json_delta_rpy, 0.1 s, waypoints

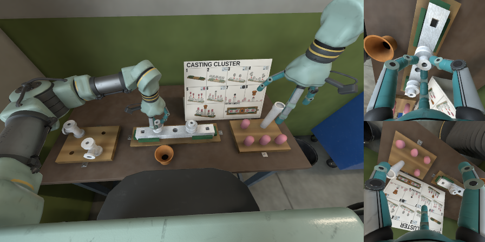R 400 -340 292, 0 0 -100, 0 100 0, 142, tips 0 -82 147, 71 41 147, -71 41 147. L 469 89 117, 0 0 -100, 66 75 0, 26, tips 0 21 146, 18 -11 146, -18 -11 146. Base. Head -3 53. Camera 100 -5 610, 60 -3 -80, -5 -100 0

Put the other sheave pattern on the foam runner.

{"right": {"position": {"x": 0.1, "y": -0.4, "z": -0.2}, "rotation": {"roll": -0.1, "pitch": -0.1, "yaw": 0.0}}, "left": {"position": {"x": -0.1, "y": -0.4, "z": -8.7}, "rotation": {"roll": 0.0, "pitch": -0.2, "yaw": -0.2}, "grip": 0.08, "thumb": {"thumb_x": 0.0, "thumb_y": -3.3, "thumb_z": -1.4}, "index": {"index_x": -3.9, "index_y": 3.4, "index_z": -1.7}, "middle": {"middle_x": 3.8, "middle_y": 3.3, "middle_z": -1.9}}, "head": {"pan": 1.0, "tilt": 0.0}}
